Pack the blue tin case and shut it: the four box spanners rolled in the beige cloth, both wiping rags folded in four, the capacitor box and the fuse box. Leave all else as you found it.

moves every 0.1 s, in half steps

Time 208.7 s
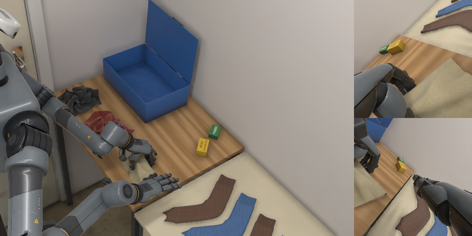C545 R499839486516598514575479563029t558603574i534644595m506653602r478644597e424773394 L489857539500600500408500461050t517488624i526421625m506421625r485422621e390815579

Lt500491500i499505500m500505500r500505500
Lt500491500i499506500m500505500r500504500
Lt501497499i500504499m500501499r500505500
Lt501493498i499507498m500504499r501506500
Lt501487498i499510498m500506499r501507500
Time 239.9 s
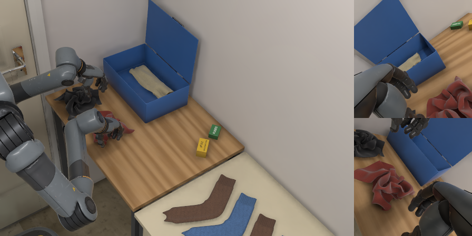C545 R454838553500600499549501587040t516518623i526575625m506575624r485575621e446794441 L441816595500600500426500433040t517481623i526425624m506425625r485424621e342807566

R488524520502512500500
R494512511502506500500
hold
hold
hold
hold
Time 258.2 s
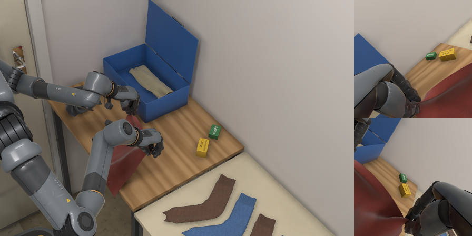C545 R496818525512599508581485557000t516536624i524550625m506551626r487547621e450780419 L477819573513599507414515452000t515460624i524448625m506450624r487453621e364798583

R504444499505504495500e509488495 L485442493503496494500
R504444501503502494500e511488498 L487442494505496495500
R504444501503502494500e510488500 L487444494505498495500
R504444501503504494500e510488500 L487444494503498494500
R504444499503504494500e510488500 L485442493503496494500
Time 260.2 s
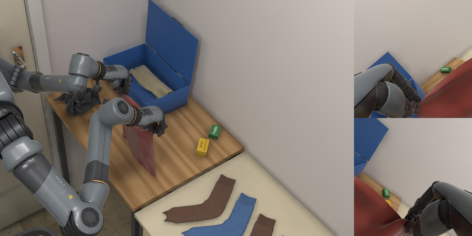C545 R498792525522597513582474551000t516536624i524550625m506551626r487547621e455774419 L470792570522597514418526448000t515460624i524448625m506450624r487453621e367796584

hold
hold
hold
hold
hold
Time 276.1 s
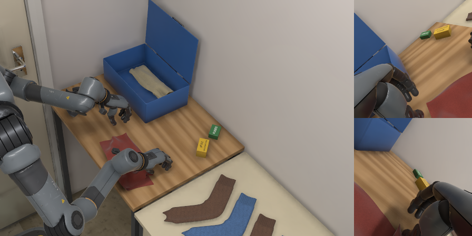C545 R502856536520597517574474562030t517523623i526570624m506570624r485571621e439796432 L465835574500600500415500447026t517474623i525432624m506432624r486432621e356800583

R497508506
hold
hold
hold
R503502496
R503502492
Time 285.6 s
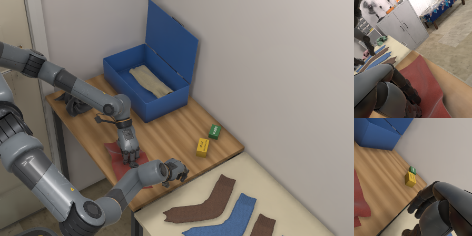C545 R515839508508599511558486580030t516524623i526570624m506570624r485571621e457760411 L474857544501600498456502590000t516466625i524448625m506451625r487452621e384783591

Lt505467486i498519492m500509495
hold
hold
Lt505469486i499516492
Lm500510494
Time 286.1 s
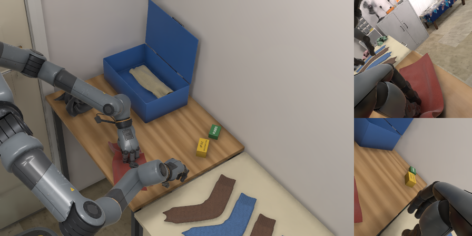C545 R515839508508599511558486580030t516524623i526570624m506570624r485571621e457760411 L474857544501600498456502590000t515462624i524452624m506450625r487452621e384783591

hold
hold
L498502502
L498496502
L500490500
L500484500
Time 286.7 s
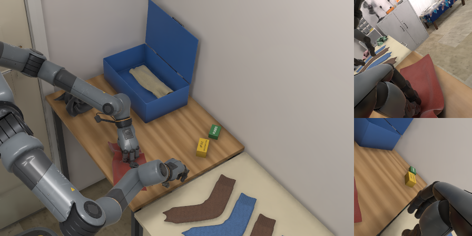C545 R515839508508599511558486580030t516524623i526570624m506570624r485571621e457760411 L473856544501600498456502590000t515461624i524452624m506449626r487452621e383783592

L500480502
L500480502
L500480500
L500480500m500512494
L500484500
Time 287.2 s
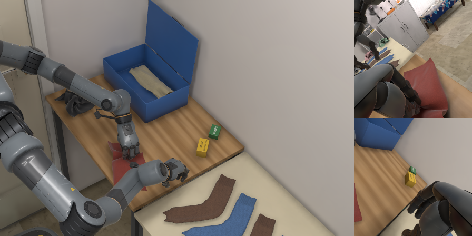C545 R515839508508599511558486580030t516524623i526570624m506570624r485571621e457760411 L473851544501600498456502590000t515461623i524452624m506449626r487452621e382781594

L500488500
Lt505474488
L500498500
hold
hold
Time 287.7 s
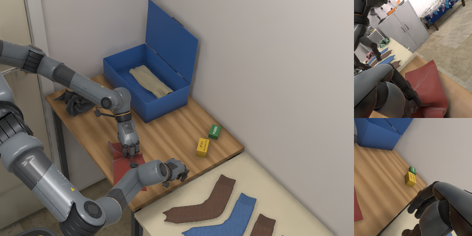C545 R515839508508599511558486580030t516524623i526570624m506570624r485571621e457760411 L473849544501600498456502590000t513456622i523454623m506448627r487452621e382781594

hold
L500492500500498500500
L502484500
L502478502502496500500
L502472502502494500500
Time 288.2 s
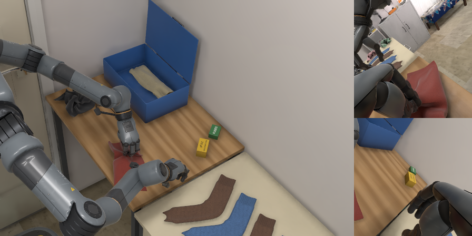C545 R515839508508599511558486580030t516524623i526570624m506570624r485571621e457760411 L474846544501600498454502589000t513456622i523454623m506448627r487452621e382780595

L502470502500494500500
L502470500500494502500
L502470500500494502500
L502470502500494500500
L502470502502494500500e500486514
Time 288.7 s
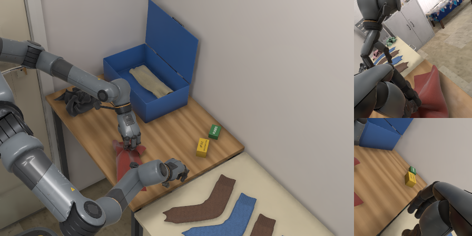C545 R515839508508599511558486580030t516524623i526570624m506570624r485571621e457760411 L474838545501600498449502586000t513456622i523454623m506448627r487452621e381778598

L502470502502494500500
L504468501500494500500
L502468502500494500500
L502470502500494500500
L502470500500494502500
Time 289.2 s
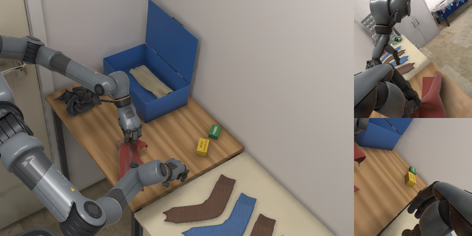C545 R515839508508599511558486580030t516524623i526570624m506570624r485571621e457760411 L475830545501600499444501583000t513456622i523454623m506448627r487452621e381775601

L502470500502494502500
L504470503502494500500
L502476502
L500482500500496500500
L500490500
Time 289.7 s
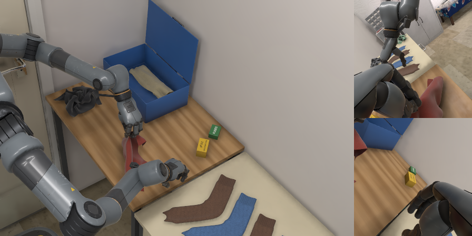C545 R515839508508599511558486580030t516524623i526570624m506570624r485571621e457760411 L475823546500600500440500580000t513456622i523454623m506448627r487452621e381773602

hold
hold
hold
hold
L492502497500492500500
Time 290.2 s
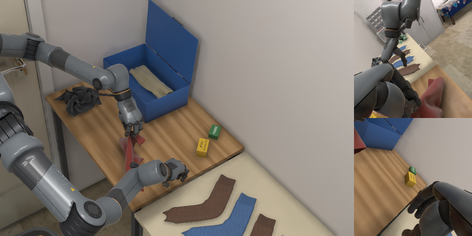C545 R515839508508599511558486580030t516524623i526570624m506570624r485571621e457760411 L476822546500600500440500580000t513456622i523454623m506448627r487452621e381773603

L485504491500484500500
L476504488500476500500
L470504487500470500500
L468506484500468500500
L469508482502470500500
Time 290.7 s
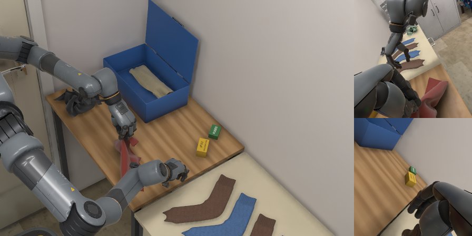C545 R515839508508599511558486580030t516524623i526570624m506570624r485571621e457760411 L470823543500600500425500566000t513456622i523454623m506448627r487452621e373778603

L470510485502468500500
L472510487500468500500
L474514487500468500500
L477518490500468500500
L481520491500468500500
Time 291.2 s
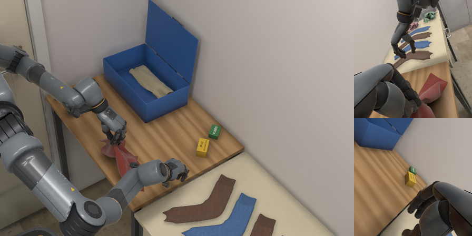C545 R515839508508599511558486580030t516524623i526570624m506570624r485571621e457760411 L462827539500600500407500537000t513456622i523454623m506448627r487452621e364787598

L481522493502468500500
L481522493502468500500
L481522493500470500500
L485520493500474500500
L491514496500482500500
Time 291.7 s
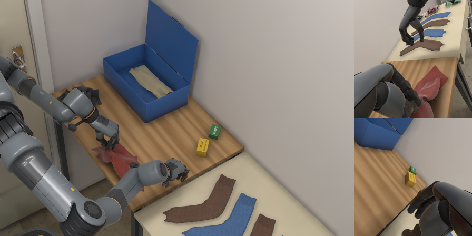C545 R515839508508599511558486580030t516524623i526570624m506570624r485571621e457760411 L457832537500600500400500509000t513456622i523454623m506448627r487452621e358795591

L494506497500490500500
L498502500
hold
hold
L500500500
Le495510485
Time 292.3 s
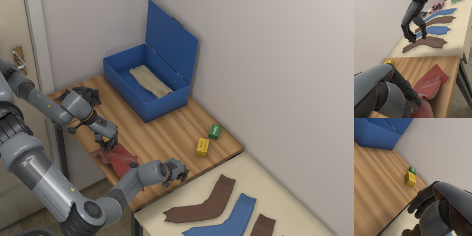C545 R515839508508599511558486580030t516524623i526570624m506570624r485571621e457760411 L456833536500600500400500505000t513456622i523454623m506448627r487452621e357796589

Le483526458
L498502500e474534439
Le473534432
L498502502e477530433
Le488518455
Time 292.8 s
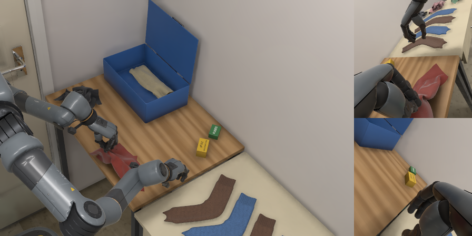C545 R515839508508599511558486580030t516524623i526570624m506570624r485571621e457760411 L456833536500600499400500505000t513456622i523454623m506448627r487452621e351804574

L500500500502500500500
hold
R500500500
hold
L500500500
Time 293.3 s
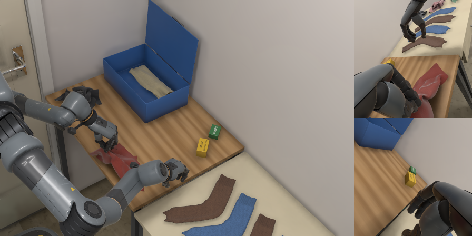C545 R515839508508599511558486580030t516524623i526570624m506570624r485571621e457760411 L456834536500600500400500505000t513456622i523454623m506448627r487452621e351805572

L498508500500496500500
L496518499500492500500
L494526497500490500500
L493532495500486500500
L491536494500486500500
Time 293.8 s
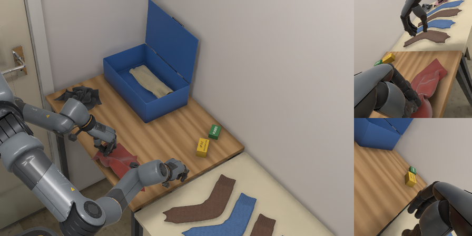C545 R515839508508599511558486580030t516524623i526570624m506570624r485571621e457760411 L455840536500600500400500496000t513456622i523454623m506448627r487452621e348806569

L493536495500486500500
L492538497500486500500
L492536497500486500500
L492530497500488500500
L494520497500492500500
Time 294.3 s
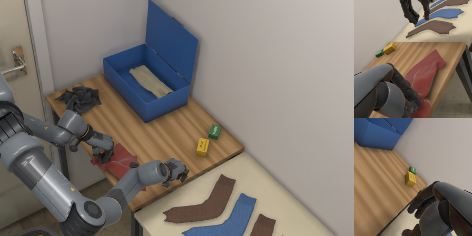C545 R515839508508599511558486580030t516524623i526570624m506570624r485571621e457760411 L453849535500600500401500484000t513456622i523454623m506448627r487452621e345807564

L496510497500496500500
L500504500500498500500
hold
hold
Lt507477489i499513494m500513493
Lt505488494i500503498m500504495r499493501
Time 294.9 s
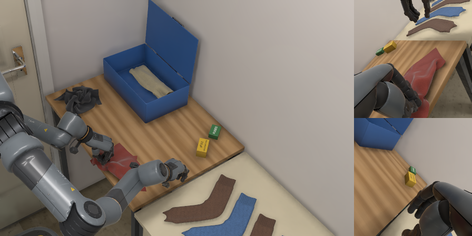C545 R515839508508599511558486580030t516524623i526570624m506570624r485571621e457760411 L453850534500600500402500482000t513456622i523454623m506448627r487452621e345807563

Lt503510501i501484502m500487498r498480502
Lt501525502i503471502m500480499r497471501
Lt501526502m500477500r498479500
Lt502520501i502484500r499491498
Li501491499m500492499r500496498
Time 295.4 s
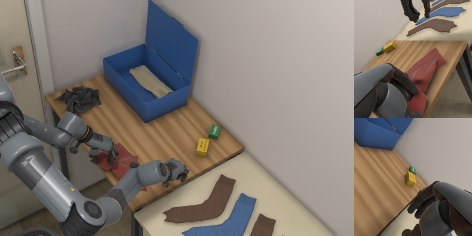C545 R515839508508599511558486580030t516524623i526570624m506570624r485571621e457760411 L453850534500600500402500482037t514480624i526427625m506426625r485425622e345807563

hold
hold
hold
hold
hold
L500486500
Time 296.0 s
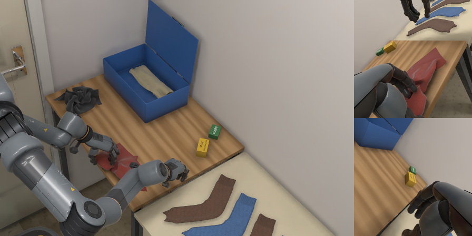C545 R515839508508599511558486580030t516524623i526570624m506570624r485571621e457760411 L453850534500600500402500482045t517484624i526423624m506422624r485423621e345807563

L500472500
L501460506
L503456515500502500500
L507468530500508500500
L510484544500512500500
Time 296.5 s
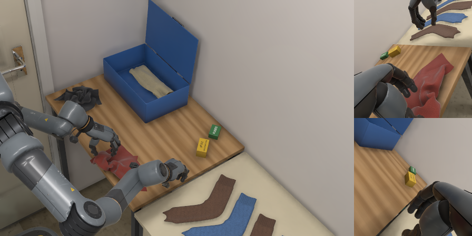C545 R515839508508599511558486580030t516524623i526570624m506570624r485571621e457760411 L454840539500600500401500486045t517484624i526423624m506422624r485423621e346807565

L513492553500512500500
L515496555500512500500
L515500553500512500500
L513500553500512500500
L513500553500512500500
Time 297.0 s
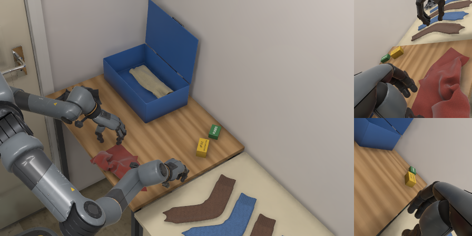C545 R515839508508599511558486580030t516524623i526570624m506570624r485571621e457760411 L458840554500600500400500498045t517484624i526423624m506422624r485423621e347804576

L513500551500512500500
L511498543500510498500
L507498532500508500500
L503498517500504500500
L501500506
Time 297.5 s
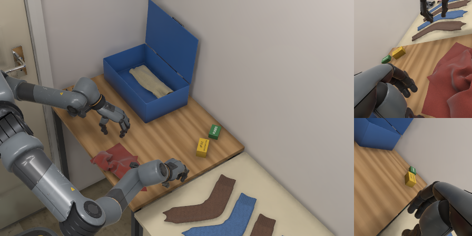C545 R515839508508599511558486580030t516524623i526570624m506570624r485571621e457760411 L460840563500600500400500505045t517484624i526423624m506422624r485423621e349801583

L500500500
hold
hold
R495502505
R485506516500498500500
R472510530500496500500e492532509
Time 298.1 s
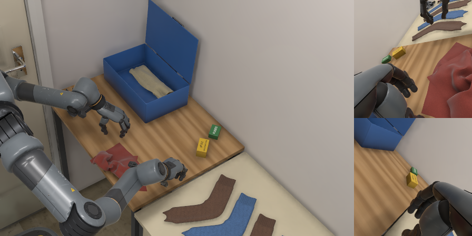C545 R513840511508599511557486581030t516524623i526570624m506570624r485571621e457761412 L461840563500600500400500505045t517484624i526423624m506422624r485423621e349801582

R460512544500496500500e481554513 Le499496506
R450512550498498500500e469572517
R447508547e456582521
R448504540498502500500e443586522
R455502525498506502500e432586527
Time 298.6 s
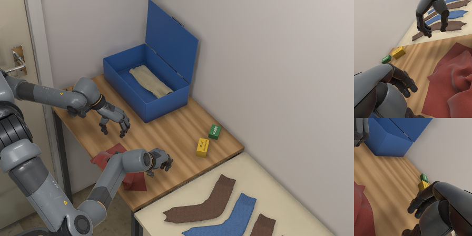C545 R500842522508599510557487581030t517524623i526570624m506570624r485571621e448780417 L460840563500600500400500505045t517484624i526423624m506422624r485423621e349800583

R462502507495512503500e422582529
R471502491493514505500e417572530
R478502478493514507500e420558528
R482506466490516508500e424546527
R484508465491514506500e435534523
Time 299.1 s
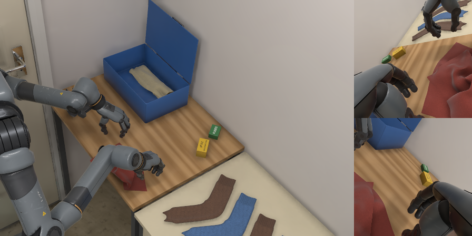C545 R493843517503600503569496573030t517524623i526570624m506570624r485571621e426798424 L460840563500600500400500505045t517484624i526423624m506422624r485423621e349800583

R487508469493510507500e452522516
R493504481495506505500e472512511
R497502491498504502500
hold
hold
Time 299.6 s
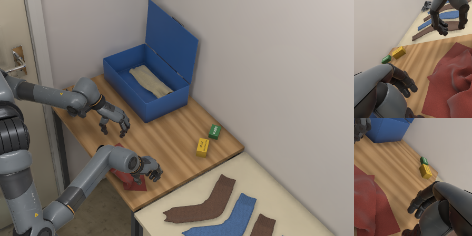C545 R492844513500600500572500569030t517524623i526570624m506570624r485571621e418801427 L460840563500600500400500505045t517484624i526423624m506422624r485423621e349800583

R499504504500504500500t500497500i500503500m500502500r500502500 L502506500500494500500i500501500m500501500
R499508508500508500500t500493500i501507500m500507500r499507500 L504512499500486500500
R498514512500514500500 L509518497500478500500
R496518513500518500500 L511524498500474500500
R495520515500518500500 L510526500500472500500
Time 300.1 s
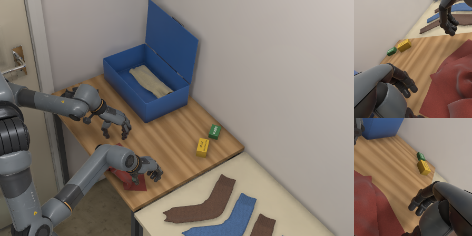C545 R491847515500600500579500561043t516517623i526576624m506577624r485577621e416803431 L463844562500600500401500487044t517484624i526423624m506423624r485423621e350803578

R496520513500518498500 L510524500500472500500
R498520512500518498500 L511524498500470500500
R496522509500514500500 L511526498502472500500
R499522508500508500500 L509530497502478500500
R499524504 L506532499500486500500
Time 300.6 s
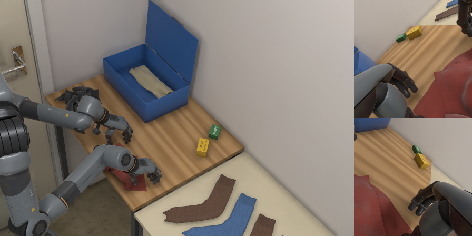C545 R491852518500600500586500551044t516517623i526577624m506577624r485578621e412806437 L465851562500600500406500465044t517484624i526423624m506423624r485423621e353806568

R500520502 L502528500
R500514500 L500522500500498500500
hold
R498502498 L500504500
hold
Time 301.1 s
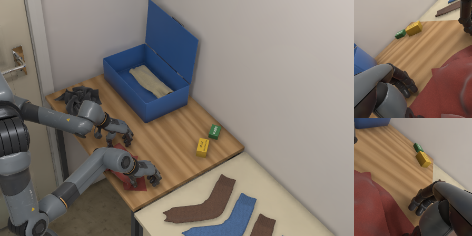C545 R490856518500600500586500550044t516517623i526577624m506577624r485578621e411806438 L466856562500600500407499462044t517484624i526423624m506423624r485423621e353806567

R500500500
hold
R500504500 L500504500
R500508500 L500508500
R500510500 L500510500
R500510500 L498510500
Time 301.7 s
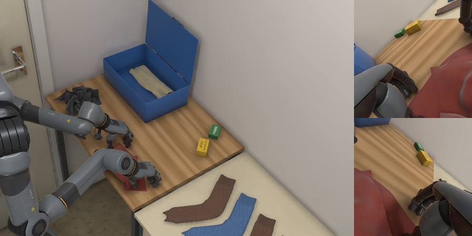C545 R490858518500600500586500550044t516517623i526577624m506577624r485578621e411806438 L466857562500600500407500462044t517484624i526423624m506423624r485423621e354806566

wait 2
L500504500500500500500
hold
Rt501503500i500498500m500498500r500497500 Lt500497500i500502500m500502500r500503500
R498504500t500505500i500496500m500495500r500495500 L496504499t500495500i500504500m500505500r500505500
R496504497i500496500r500495500 L494504499
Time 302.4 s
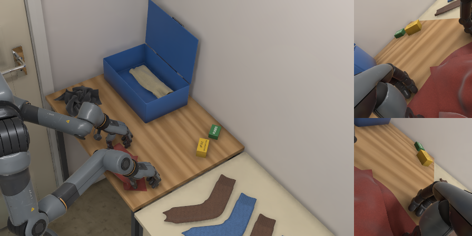C545 R490858518500600500586500550039t516518623i526574624m506574624r485574621e411806438 L465857562500600500407500462039t516482624i526426624m506426624r485426621e353806566

R494504497i500496500m500495500r501494500 L494504499t501495500i500504500m500505500r500505500
R496504497t501504500i500496500m500495500r501494500 L496504499t500496500i500504500m500505500r500505500
R496504497t501503500i500496500m500495500r501494500 L496504499t500496500i500504500
R494504497t501503500i500496500m500495500r501494500 L494504499t500496500i500504500m500504500r500505500
R494504497t500503500i500496500m500495500r501494500 L494504499t500496500i500504500m500504500r500505500
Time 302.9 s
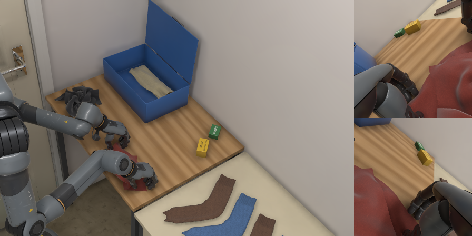C545 R489858517500600500586500550027t516524623i525568624m506567624r486565621e410806437 L464857561500600500407500462027t517476623i525431624m506433624r486433621e352806566

R494504497t500503500i500496500m500495500r501494500 L494504499t500496500i500504500m500504500
R494504497t500503500i500496500m500495500r501494500 L494504499t500496500i500504500m500505500r500505500
R494504497i500496500m500495500r501494500 L494504497t500496500i500504500m500505500r500505500
R494504497t501502501i500496500m500495500r501494500 L494504497t500496500i500504500m500505500
R495502495t501502501i500496500m500495500r501494499 L492504499t500496500i500504500m500505500r500505500
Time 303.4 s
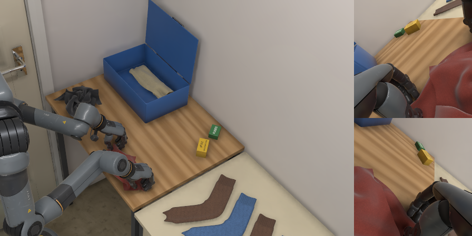C545 R487858517500600500586500550016t516529623i525563624m506560624r487557622e409806436 L462857560500600500407500462016t516471623i525437625m506439624r486439621e350806566

R495504495t501502501i500496500m500495500r501494499 L492504499t500496500i500505500m500505500r500505500
R494504497t500503500i500496500m500495500r501494500 L494504499t500496500i500505500m500505500r500505500
R492504497t500504500i500496500m500495500 L494504499t500497500i500505500m500505500r500505500
R494504497t500504500i500495500m500495500r500496500 L494504497t500497500i500505500m500505500r500505500
R496504497i500495500m500495500 Lt500497500i499505500m500505500r500505500
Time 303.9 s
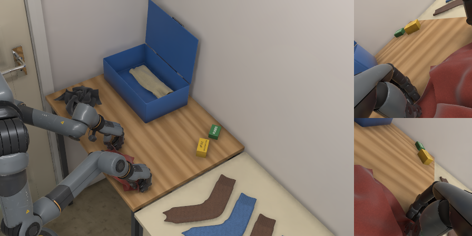C545 R486858516500600500586500550003t517535623i524557625m506553625r487549621e407806435 L461857560500600500407500462003t517464623i524443625m506447625r487447621e349807565

Rt500503501i499495500m500494500 Lt500497501i499506500m500505500r500505500
Rt500504500i499494499 L498504500t500496500i499506499m500505499r500505500
Rt500505500i499493499 Lt500494500i499507499m500505499
Rt500501499i499492498
R498504500t501509498i499493498m500495498 L498504500t501490497i500506498m500504498
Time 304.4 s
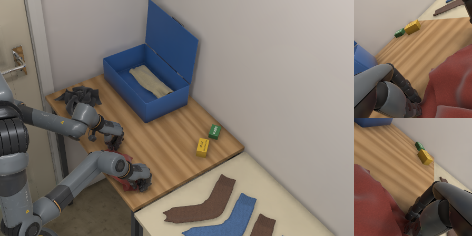C545 R486858516500600500586500550002t517534625i524555626m506551626r487548621e407806435 L461857560500600500407500462000t517464625i524448625m506449626r487453621e349807565

R498498500t502521493i499488495m500492496 L498498500t502478492i499512495m500509496
R500490500t504531487i499483492m500489494 L498490500t504468486i499518492m500512494
R502478502t504533486i499482492 L500478502t504468485i498519491
R503468505500496498500 L501470504500500498500
R507464507503494496500 L503468507503502496500e500498514
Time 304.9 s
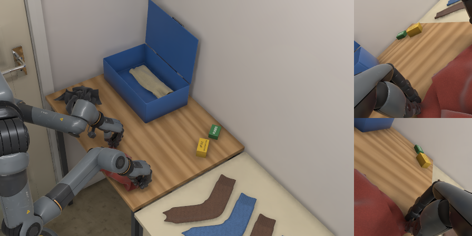C545 R486852516501600500585499552000t517538624i524551625m506549626r487548621e408806435 L461852560501600500407501462000t516462624i524449625m506451625r487453621e348807566

R509466508503494496500 L505466509
R508468510502494498500 L506468509500502498500
R510468510500492498500 L506468509501502496500
R509468508500492498500 L505468509501502496500
R509466508503494496500 L503468509503502496500
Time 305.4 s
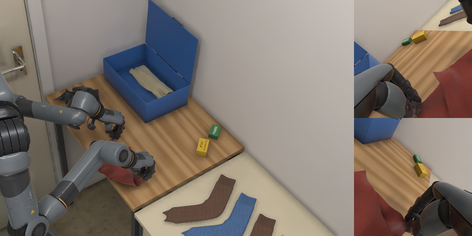C545 R489844518503600502582497557000t517538624i524551625m506549626r487548621e412805434 L462844563504600501407504464000t516462624i524449625m506451625r487453621e349806569

R508466510503494496500 L503468509503502496500
R508468510503492496500 L505468509
R507474507502494498500 L505474509500502498500
R505480505502496498500 L503480507
R503490505 L502488502500500498500
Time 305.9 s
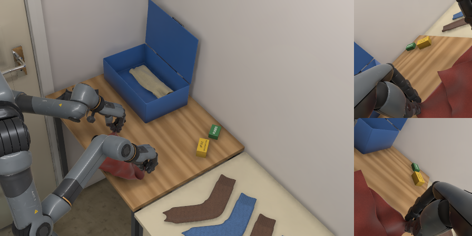C545 R491836521506600505579493561000t517538624i524551625m506549626r487548621e415805434 L463836565506600502406507466000t516462624i524449625m506451625r487453621e349805571

hold
R500500500
hold
hold
hold
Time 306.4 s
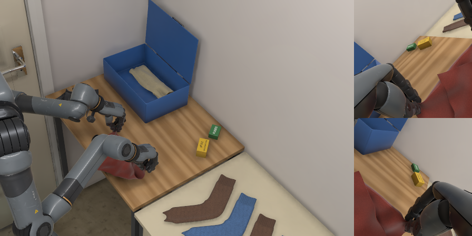C545 R491836521506600505579493561000t517538624i524551625m506549626r487548621e416805434 L463836565507600502406507465000t516462624i524449625m506451625r487453621e349805571

hold
hold
hold
hold
hold
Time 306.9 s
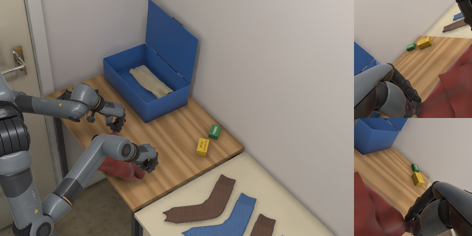C545 R491836521506600505579493561000t517538624i524551625m506549626r487548621e416805434 L463836565507600502406507465000t516462624i524449625m506451625r487453621e349805571

hold
hold
hold
hold
hold
